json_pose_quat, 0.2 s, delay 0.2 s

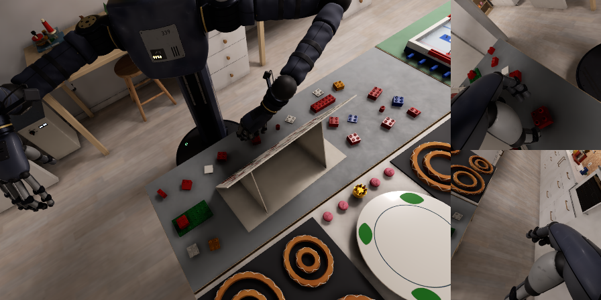R 610 -226 335, 0 0 -100, 97 25 0, 96, tips 15 -12 123, 21 106 124, 4 106 125, -13 107 122, -28 104 102. L 345 262 56, 0 0 -100, -20 98 0, 52, tips 15 -13 124, 23 -80 125, 6 -80 125, -10 -41 66, -22 -39 60. Base. Camera 893 267 796, -55 -12 -83, 4 98 -17
{"right": {"position": [0.610, -0.226, 0.335], "rotation": [0.000, 0.611, 0.792, -0.002], "gripper": 0.096, "thumb": [0.015, -0.012, 0.123], "index": [0.021, 0.106, 0.124], "middle": [0.004, 0.106, 0.125], "ring": [-0.013, 0.107, 0.122], "little": [-0.028, 0.104, 0.102]}, "left": {"position": [0.345, 0.262, 0.056], "rotation": [0.001, -0.101, 0.995, -0.001], "gripper": 0.052, "thumb": [0.015, -0.013, 0.124], "index": [0.023, -0.080, 0.125], "middle": [0.006, -0.080, 0.125], "ring": [-0.010, -0.041, 0.066], "little": [-0.022, -0.039, 0.060]}, "base": [0.000, 0.000, 0.000]}

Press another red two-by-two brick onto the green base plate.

{"right": {"position": [0.610, -0.227, 0.334]}, "left": {"position": [0.340, 0.265, 0.053], "rotation": [0.001, -0.093, 0.996, 0.000], "gripper": 0.053, "little": [-0.021, -0.039, 0.059]}}
